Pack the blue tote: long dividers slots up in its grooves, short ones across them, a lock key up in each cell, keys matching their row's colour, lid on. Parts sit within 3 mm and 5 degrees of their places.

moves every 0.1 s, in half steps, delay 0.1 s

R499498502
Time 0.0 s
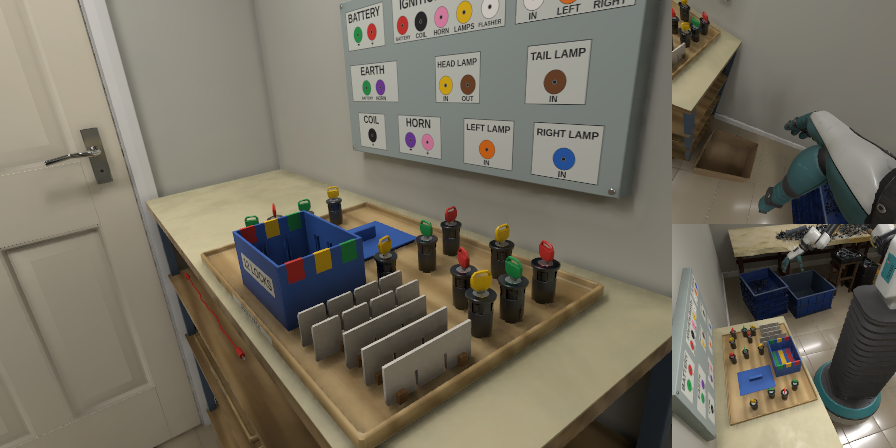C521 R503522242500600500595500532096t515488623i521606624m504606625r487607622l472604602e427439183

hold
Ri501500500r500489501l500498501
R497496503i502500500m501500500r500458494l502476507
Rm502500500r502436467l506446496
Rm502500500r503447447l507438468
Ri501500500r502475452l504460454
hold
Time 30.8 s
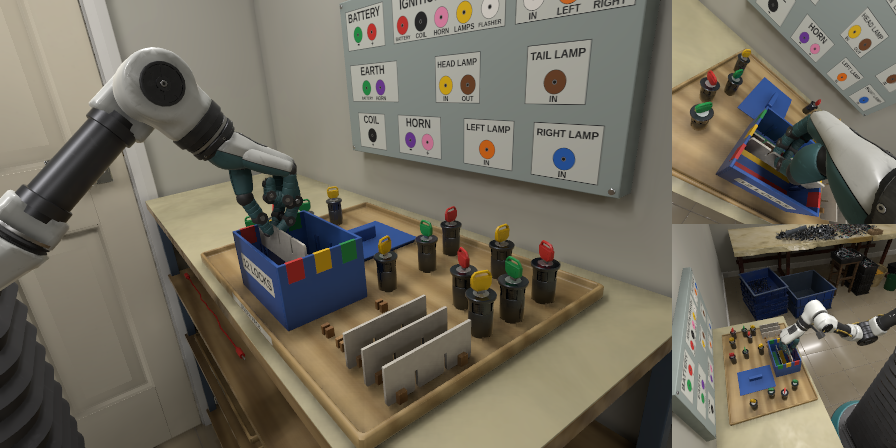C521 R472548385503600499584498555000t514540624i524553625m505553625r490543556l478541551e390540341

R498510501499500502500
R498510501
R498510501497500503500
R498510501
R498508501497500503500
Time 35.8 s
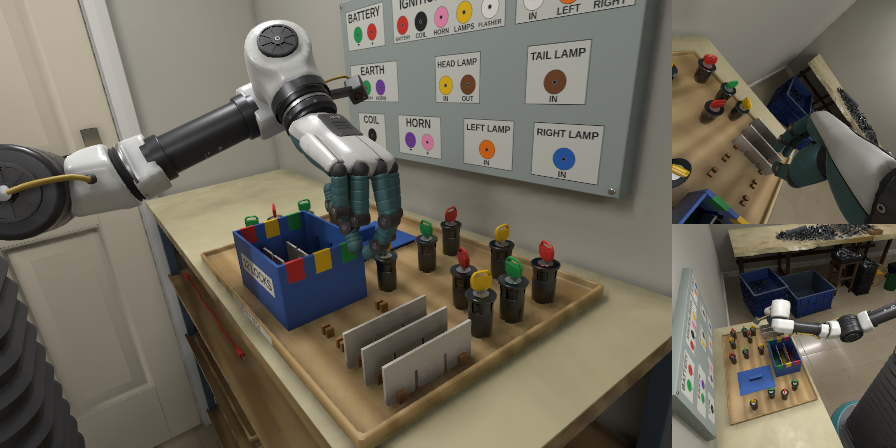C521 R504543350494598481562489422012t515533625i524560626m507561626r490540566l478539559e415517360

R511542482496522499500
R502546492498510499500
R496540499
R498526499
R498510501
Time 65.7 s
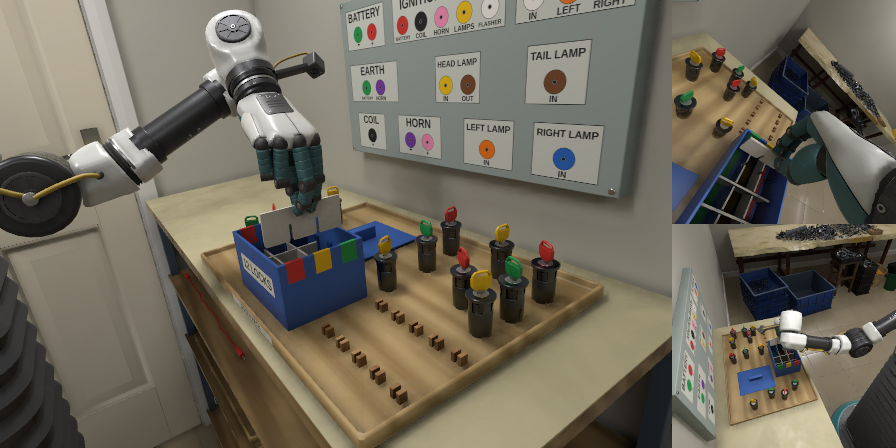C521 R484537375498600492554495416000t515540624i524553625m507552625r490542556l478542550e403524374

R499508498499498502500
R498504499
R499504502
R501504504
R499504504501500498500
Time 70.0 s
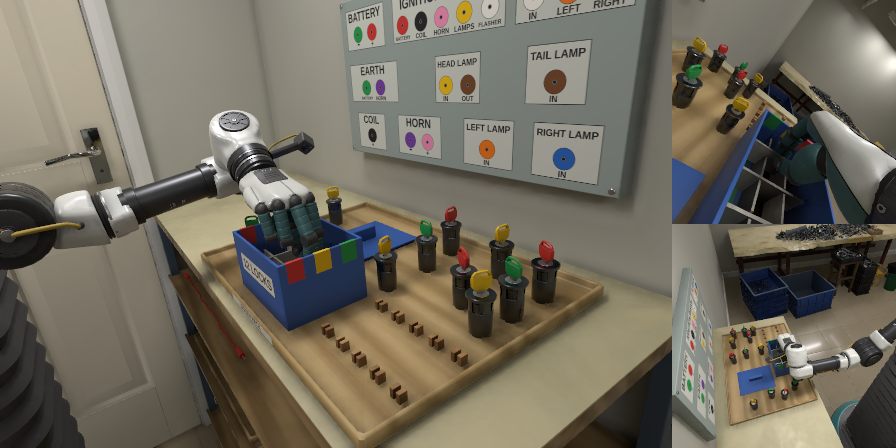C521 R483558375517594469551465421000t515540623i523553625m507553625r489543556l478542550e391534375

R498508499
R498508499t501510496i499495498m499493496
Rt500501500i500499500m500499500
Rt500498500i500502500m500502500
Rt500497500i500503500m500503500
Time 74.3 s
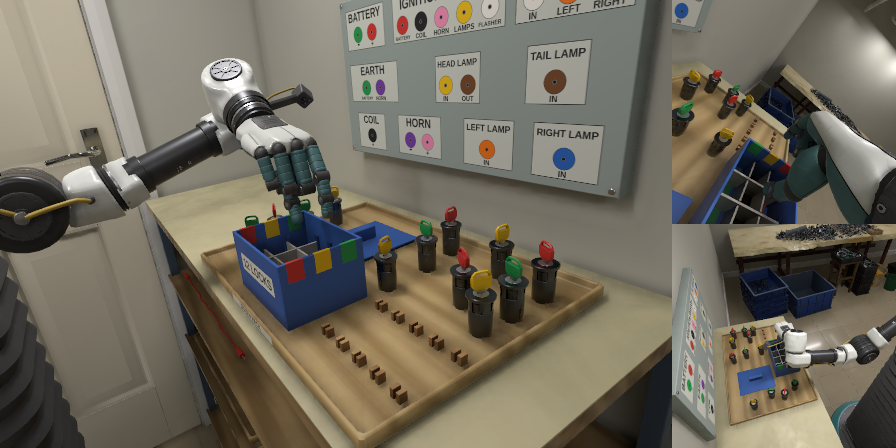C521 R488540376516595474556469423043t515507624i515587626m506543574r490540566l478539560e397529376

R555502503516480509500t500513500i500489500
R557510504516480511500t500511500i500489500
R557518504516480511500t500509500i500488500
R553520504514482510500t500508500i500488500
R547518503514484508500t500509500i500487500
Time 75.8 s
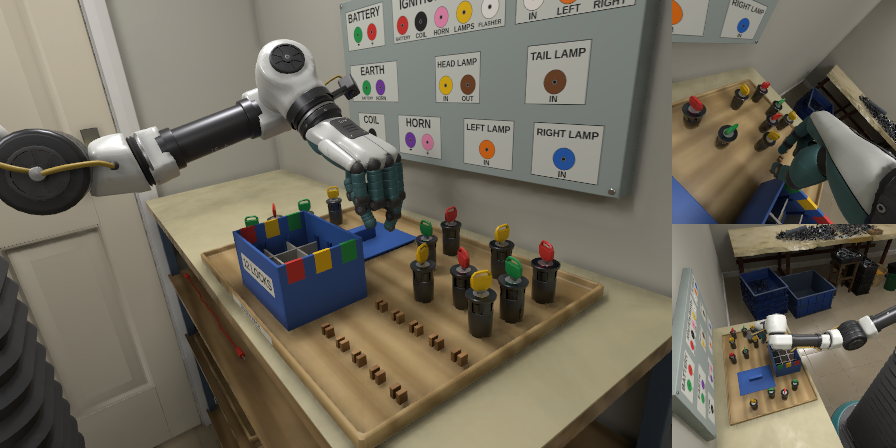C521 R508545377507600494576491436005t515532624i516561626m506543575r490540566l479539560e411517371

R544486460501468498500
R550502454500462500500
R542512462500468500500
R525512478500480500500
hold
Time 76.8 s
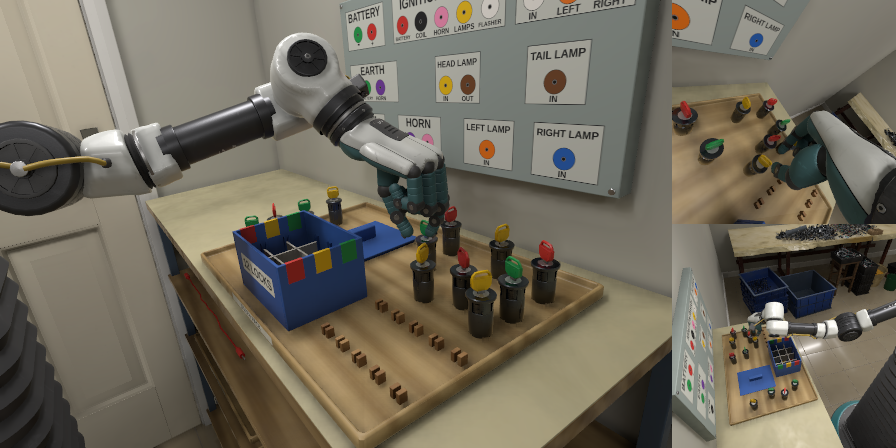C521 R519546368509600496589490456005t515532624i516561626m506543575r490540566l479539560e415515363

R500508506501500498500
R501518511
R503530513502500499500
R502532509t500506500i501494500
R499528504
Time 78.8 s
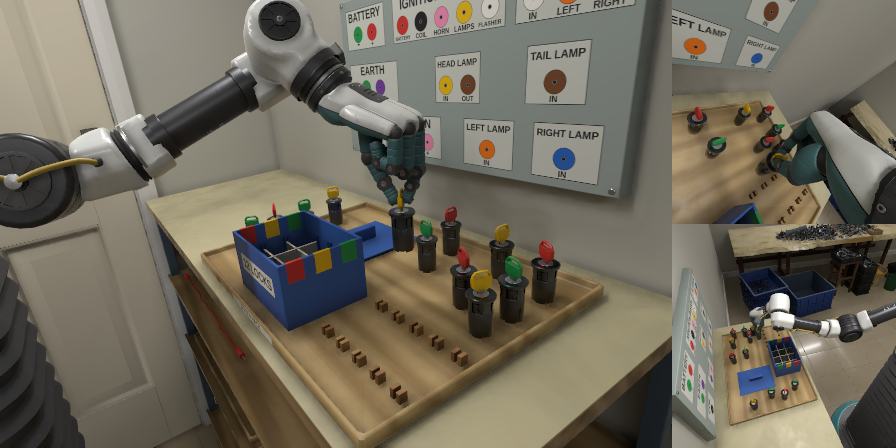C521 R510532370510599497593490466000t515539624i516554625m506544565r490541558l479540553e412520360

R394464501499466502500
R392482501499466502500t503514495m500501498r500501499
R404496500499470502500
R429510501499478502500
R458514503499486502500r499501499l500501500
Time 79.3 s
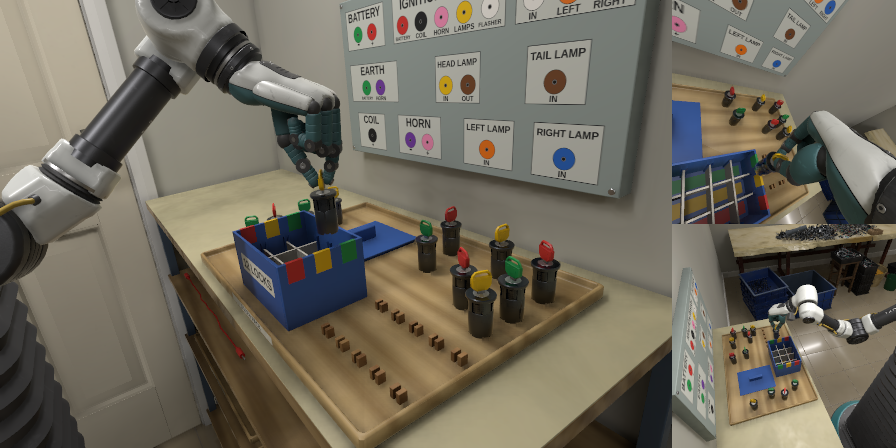C521 R488528370510599499599490490000t515539624i516554625m506545563r490542556l478541551e401532348

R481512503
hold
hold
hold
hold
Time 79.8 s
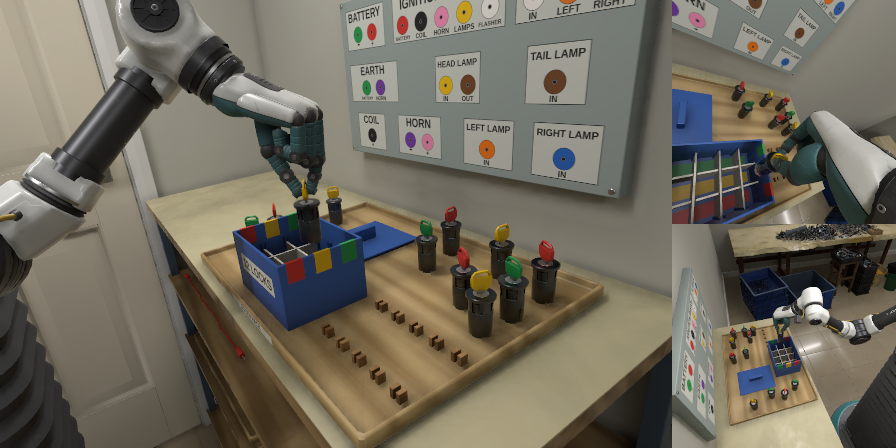C521 R486530371509600499599491492000t515539624i516554625m506545563r490542556l478542551e400534347

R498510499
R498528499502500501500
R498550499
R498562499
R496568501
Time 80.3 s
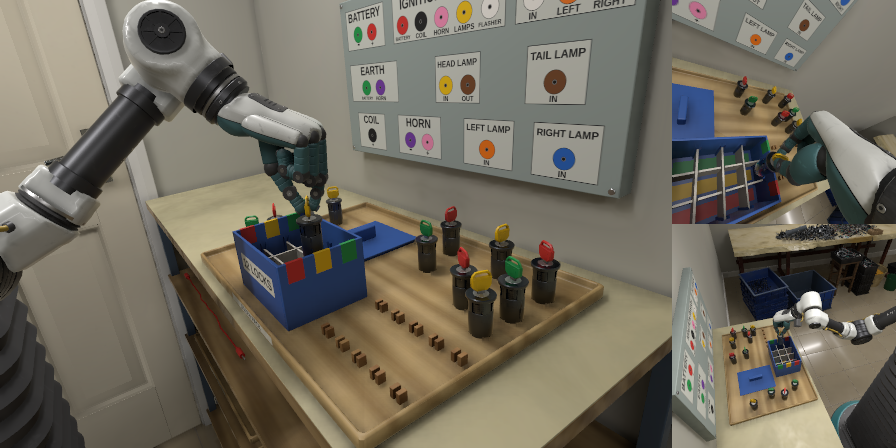C521 R486539370509600500599491492000t515539624i516554625m506545563r490542556l478542551e396536345

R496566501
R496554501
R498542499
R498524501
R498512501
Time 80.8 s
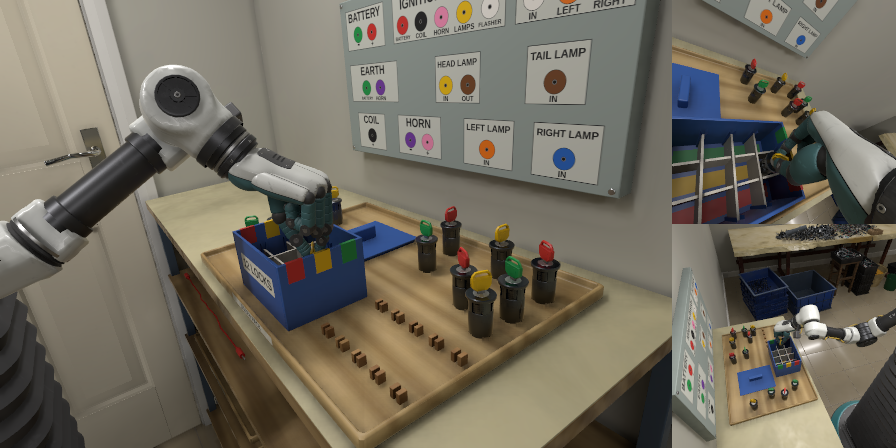C521 R486552370509600500599491492000t515539624i516554625m506545563r490542556l478542551e391540343

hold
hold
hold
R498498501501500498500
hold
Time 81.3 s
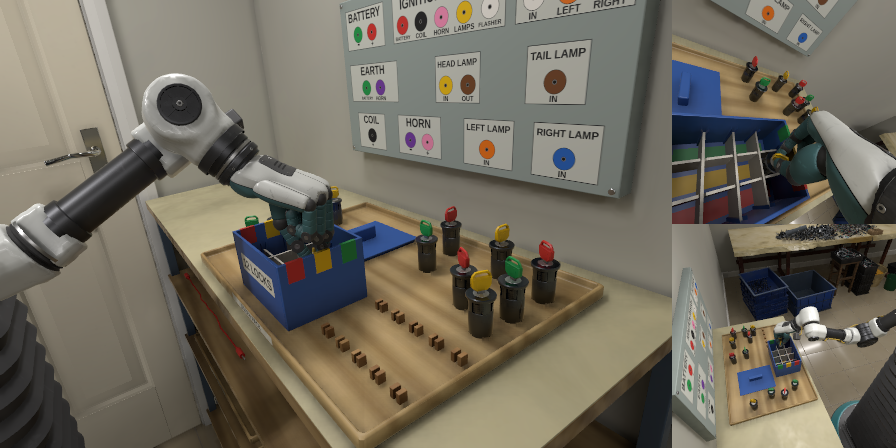C521 R486553371509600500599491492000t515539624i516554625m506545563r490542556l478542551e390540343

R498500501
Rt503511496i502490496r500501500
Rt501504499i501497499r500501500
R498498499t500499500i500501500r500499500
Rt500497500i499503500r500499500
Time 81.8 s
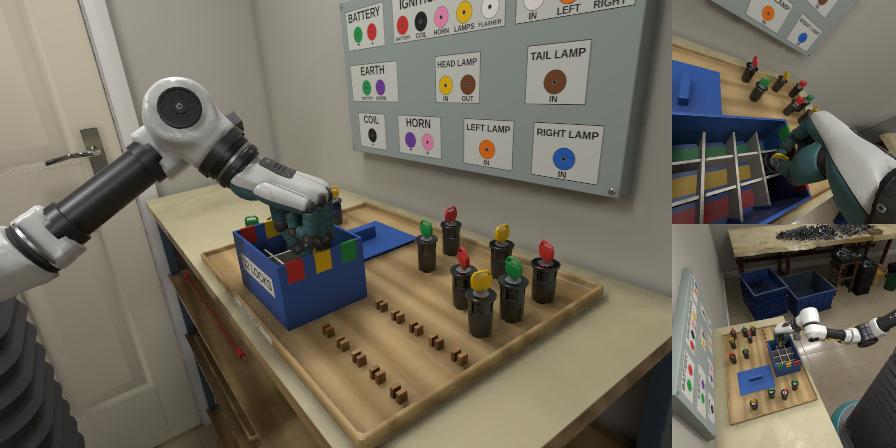C521 R486553371510600501599490492000t515538624i517555626m506545563r490543556l478542551e390540343

Rt500497500
R496496501
hold
Rt500501500i500501500
R498494501t500501500
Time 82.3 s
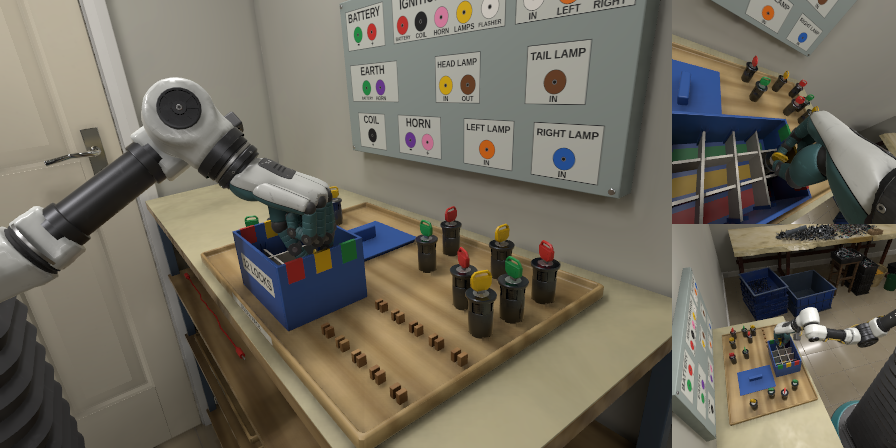C521 R486553370510600501599490492001t515535624i516557625m506545563r490542556l478542551e390541343

R498482501
R499466502t500497500i499504500m500500502r500500501l500499501
R507446504498496499500m500500504r500498503l500500503
R520436512496490499500m500499504r500499506l500499504
R549448526492476500500i500502500m500497505r500499504l501497504
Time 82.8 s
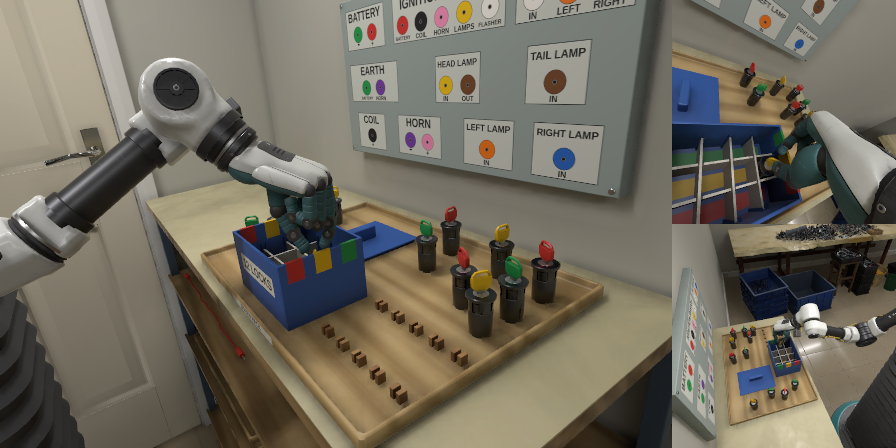C521 R488545371510599500599490495005t515533624i515561625m506545566r490540559l478541554e394538344

R578472540490462499500t500499500m500498505r500500503l501498505
R603490554486450498500m500500503r500500502l501499503
R616496559485442496500m500500502r500500502l500500503
R609504555486446492500m500500502r500500502
R598512550488450490500m500500502r500500502
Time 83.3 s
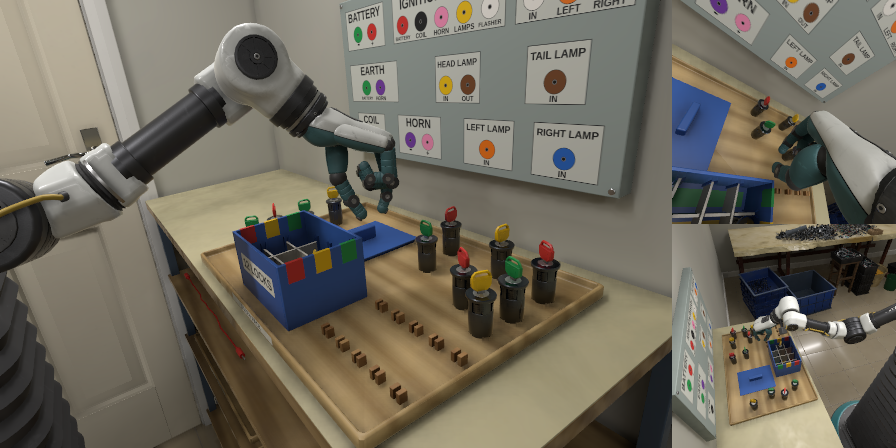C521 R511543382513599493594490534005t515532624i516562625m506542571r490540564l478539559e410523357

R578518540492460492500m500500502r500500502l501500501
R560514531493468494500m500501502r500500502
R538510519495480495500
R518504511
R503500505501496498500
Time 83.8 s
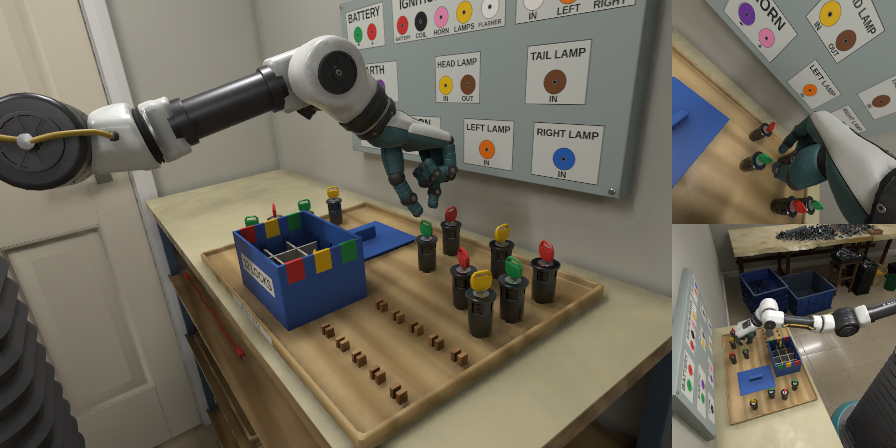C521 R525546389518598491583490555005t515532624i516562625m506543574r490540566l479539560e419508364

hold
R496496499
hold
R496504501
R495516505501500498500
R492528506
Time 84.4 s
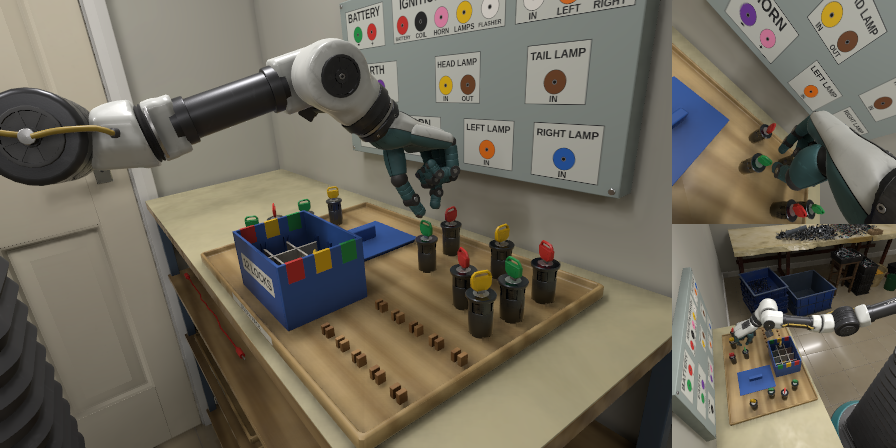C521 R525547389518598492582489556005t515532624i516562625m506543574r490540566l479539560e419508364

R492534506t500503500i500497500
R495526505501500498500t500504500i500496500
R496518501i500495500
R496506499t500504500i500495500
R496500499t500504500i500495500
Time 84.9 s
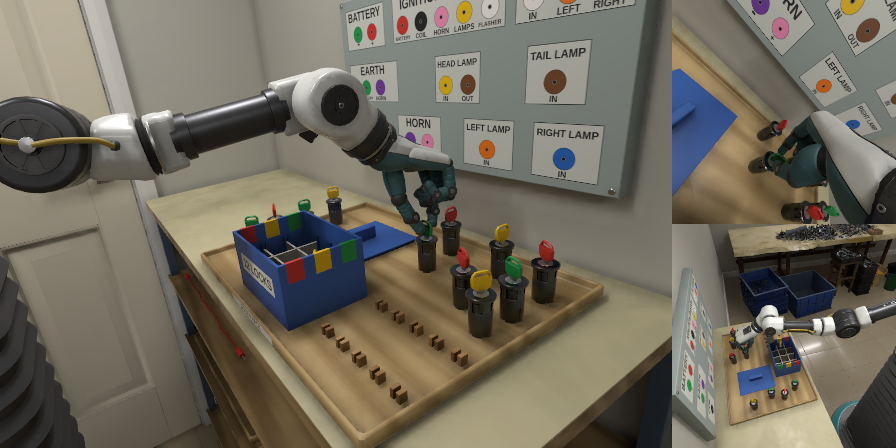C521 R525554390519598493582488556000t515536624i516558625m506543574r490540566l479539560e418510364

Ri500495500
Rt501500500i500498500
R496494501t501506498i501493497m500500499r500500499l500500499
R496492501t501511496i502488495m500500497r500500497l500500497
R498486501t501514495i502487494l501500497
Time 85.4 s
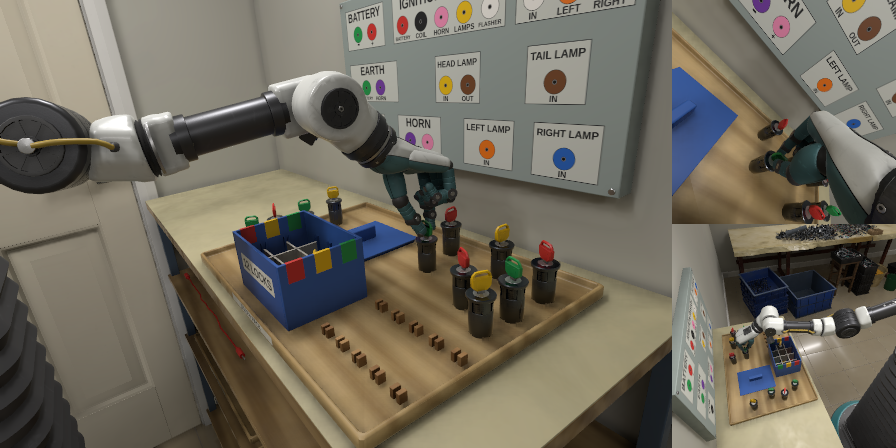C521 R525554390519598493582488556000t515537624i516554626m506543574r490540565l479539559e418510364

R496474501m500500497r500500497
R490448497500496500500t502514495i503487495m500500497r500500497l501501497
R477424492500492500500i502487495m500500497
R460406480500482500500m500500497r500500497
R437404472500472500500m500500497r500501497l500500498
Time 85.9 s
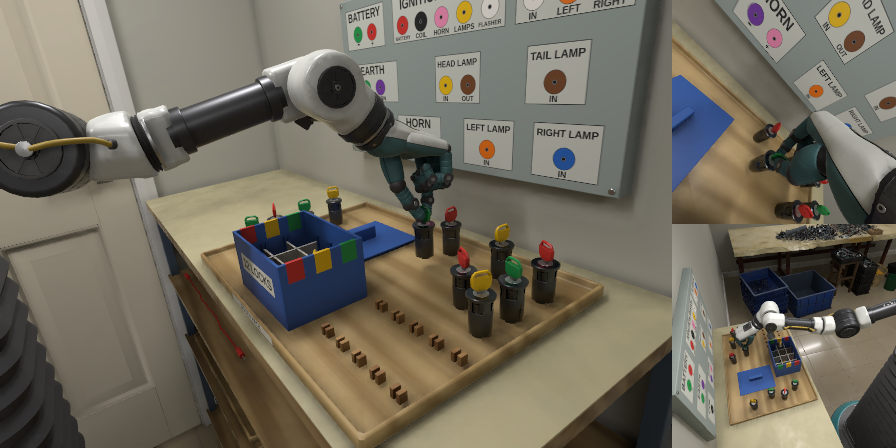C521 R523544389520598493580488558000t515539624i517554625m506544569r490540561l479540555e417513360

R416416460499460502500
R398428451499450502500m500500497r500501497l500500498
R392452449499448502500
R401476454499452502500
R424498468499464504500m500501498r500501499l500501499
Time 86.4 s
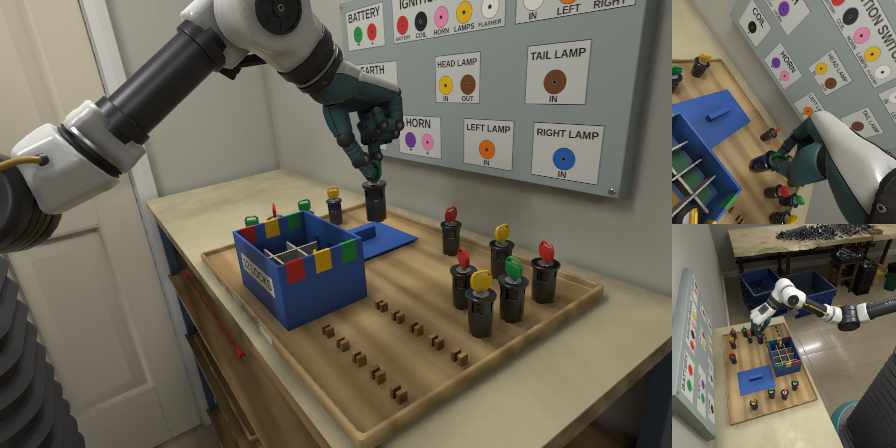C521 R502528379521598500556488582000t515539624i516554625m507544565r490541557l479540552e412520335

R455510481499478502500
R477510494499488502500
Rr499501499l500501499
hold
hold
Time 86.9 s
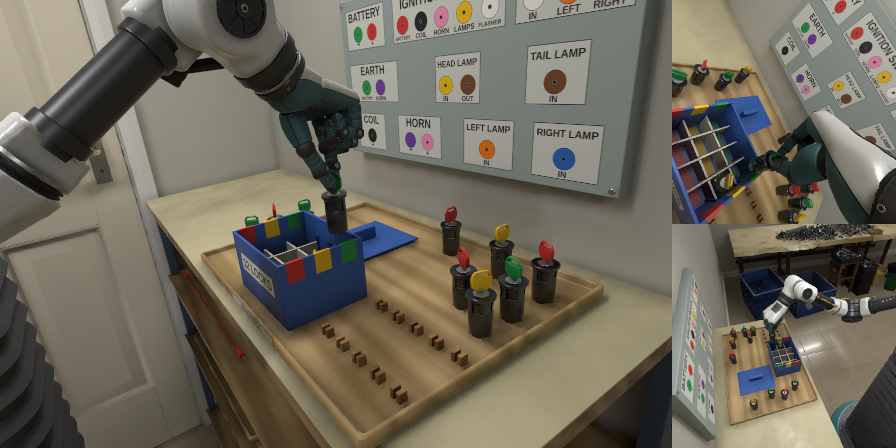C521 R494530376520598502543489590000t515539624i516554625m507545563r490542556l478541551e410521327

hold
hold
R498512499502500501500
R498528499501500502500
R496550499500500500500
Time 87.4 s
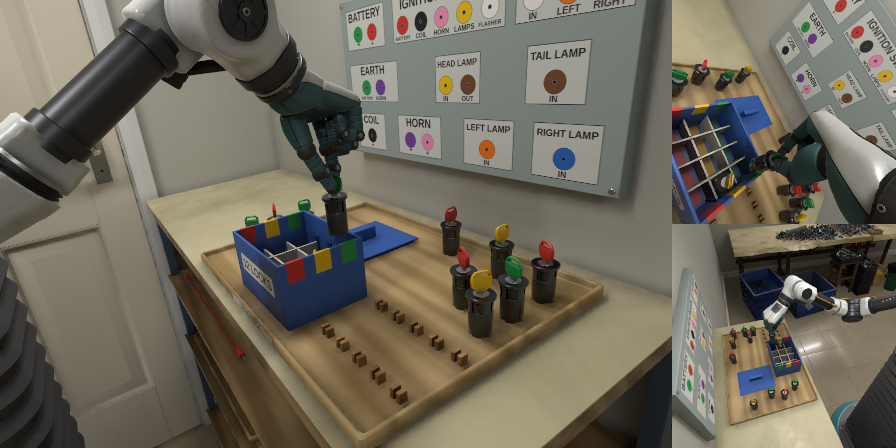C521 R494533376519598503543489589000t515539624i516554625m507545563r490543556l478542551e409521326

R496560501501500496500
R494570500502500494500
R496566501502500494500
R496554501500500494500
R496538501
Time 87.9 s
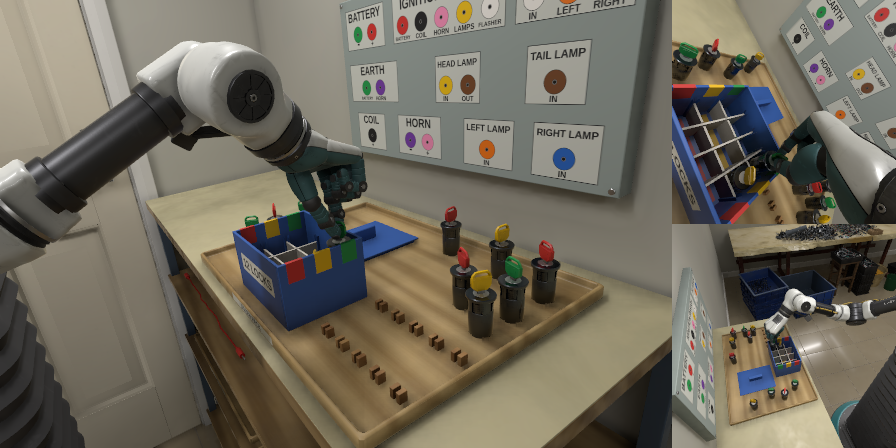C521 R494549376522597503543487589000t515539624i516554625m507545563r490543556l478542551e403527325

R496524501
R496512501501500498500
R498504501
hold
hold
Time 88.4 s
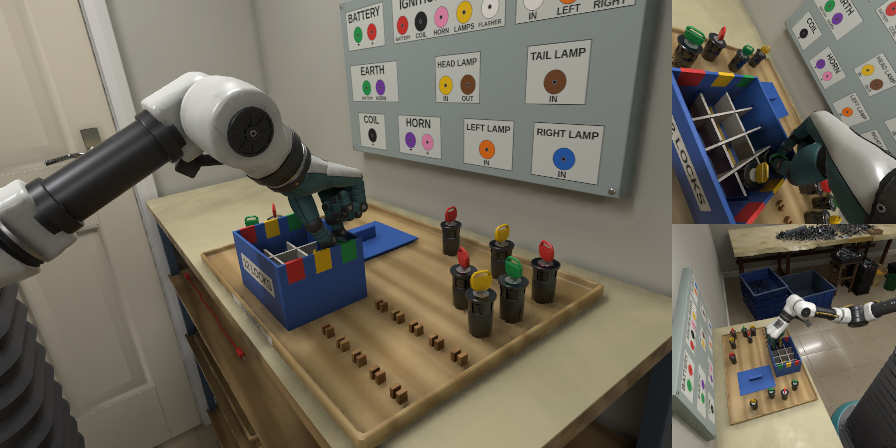C521 R494553376524597503543486589000t515539624i516554625m507545563r490543556l478542551e402529325

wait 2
R496496501
R496498501
Rt503510497i502490497
R498498501t501504499i501497499
R498498501t500499500i500501500
Rt499497500i499503500
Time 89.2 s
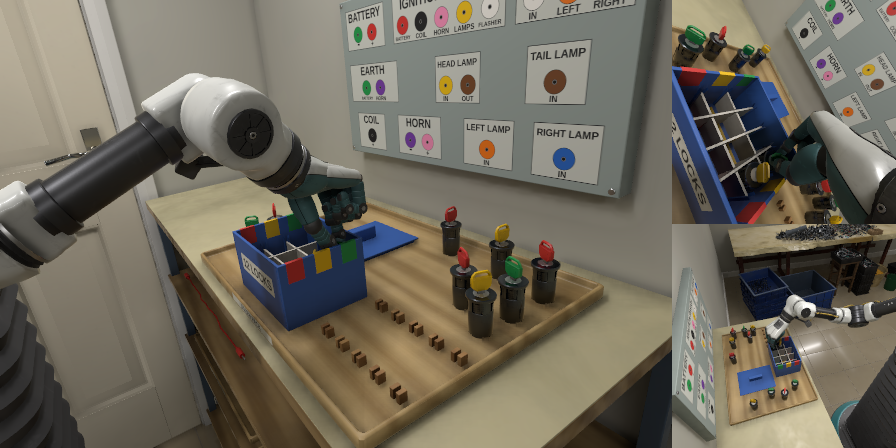C521 R494553376524597503543486589000t515538624i517554626m507545563r490543556l478542551e401529325

Rt500497500
hold
hold
hold
R498494499
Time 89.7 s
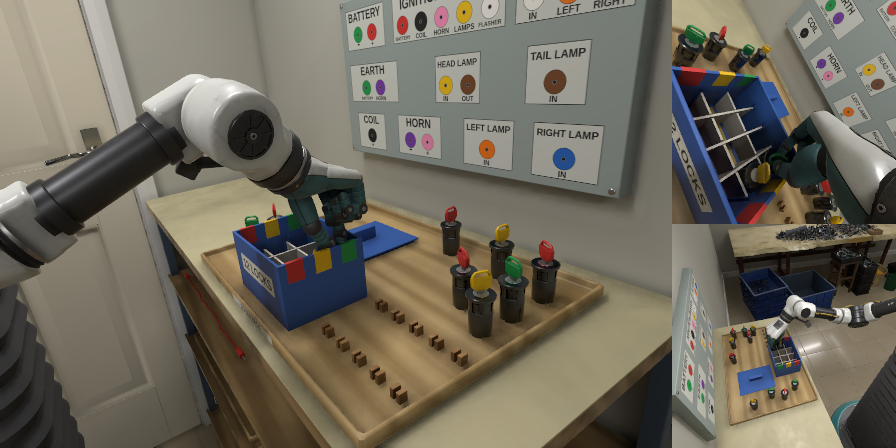C521 R494553376524597503543486589000t515535624i516557626m507545563r490543556l478542551e401529325

R498482499
R498466499t499496500i499504500m500500501r500500501l500500501
R507446498500506500500t499495500i499505500m500500502r500500503l500498504
R518438495499514502500t500497500m500499507r500499504l500499503
R547448486499532502500m500499504r500498507l501498505
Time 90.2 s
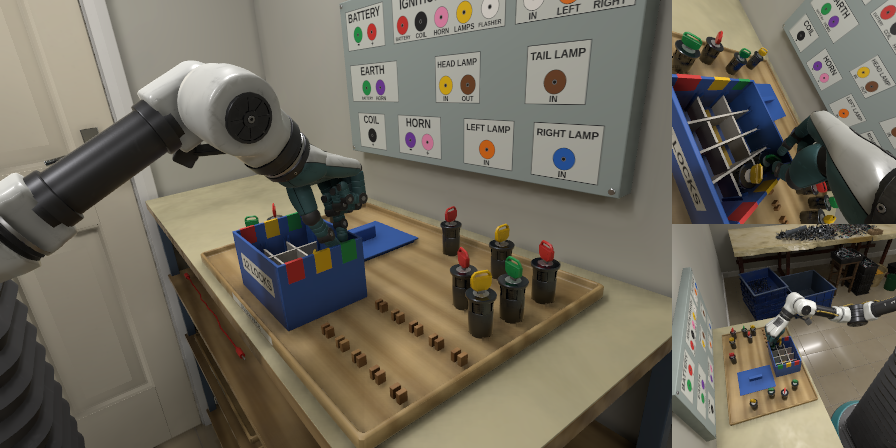C521 R495547375524597503545486588005t515532624i516560626m507545565r490542558l478541553e404526326

R575472477499550502500i500501500m500497505r500499504l500500503
R602492470499566502500m500499504r500501504l500500503
R615498466499574502500r500500502l501500502
R609504468499570502500r500500502l501500502
R593512472500560500500m500501502
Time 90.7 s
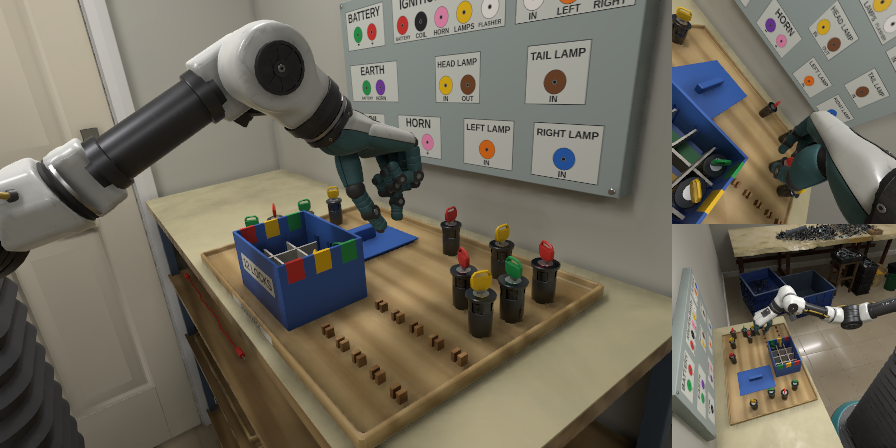C521 R516543368520598493580488559006t515531624i515562626m507542572r490541564l478540558e414519343

R573516477500550500500r500499501l500500501
R555514482500538500500r500499501l500499501
R534508489498526499500m499500501
Rr500500501
R502498501499504498500l501500500
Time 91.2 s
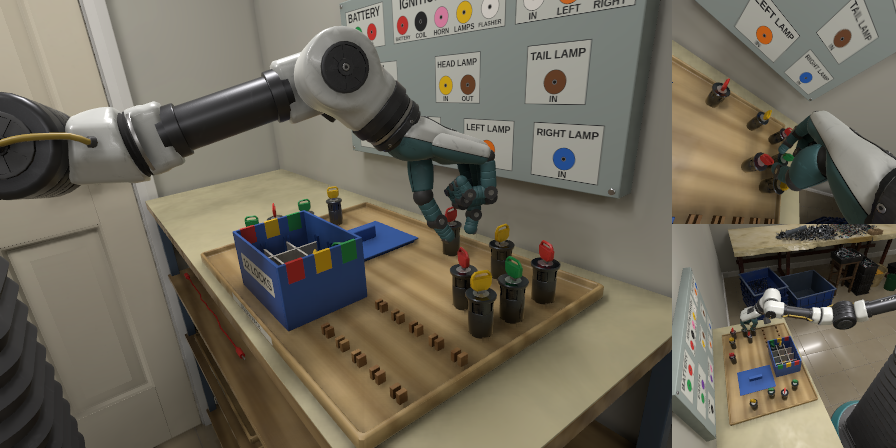C521 R531546363515598487595490530006t515531624i515562626m506543574r490540566l478539560e422507355

hold
hold
R495508503
R496520505
R494532507
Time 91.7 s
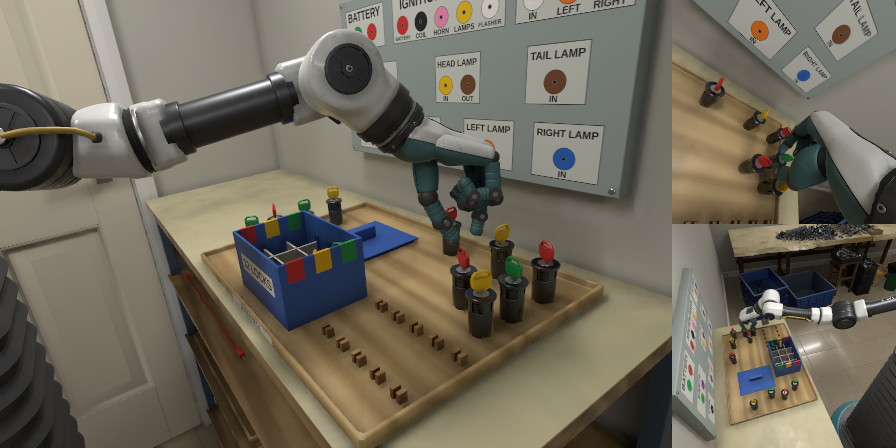C521 R531547364516598487595489529006t515531624i516562626m506543574r490540566l479539560e421507355

R496532505501500498500t500504500i500495500
R495526503
R496516501t500504500i501494500
Rt500504500i501494500
Rt500504500i501494500
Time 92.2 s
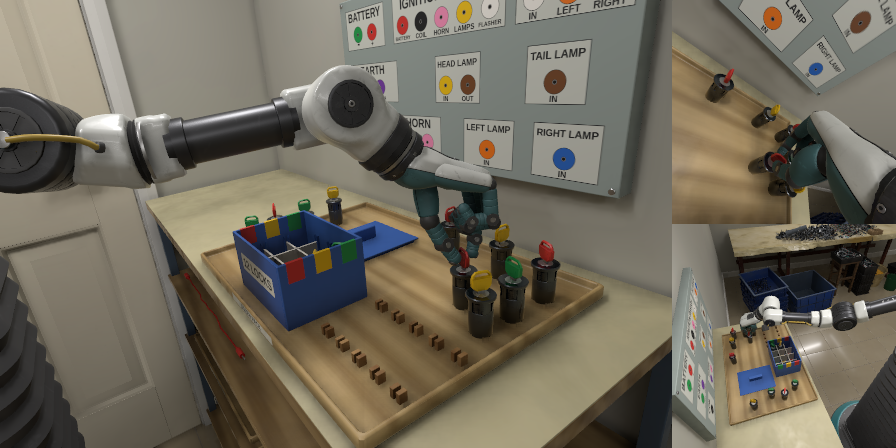C521 R531554365516598487595488529000t515535624i516556626m506543574r490540566l479539560e421508356

R496496501t500504500
Rt500502499i500495498
R496494499t501508497i501490496m500500498r500500498l500500498
R496492499t502513495i503486494m501500497r500500497
R496482499t502515495l501500497
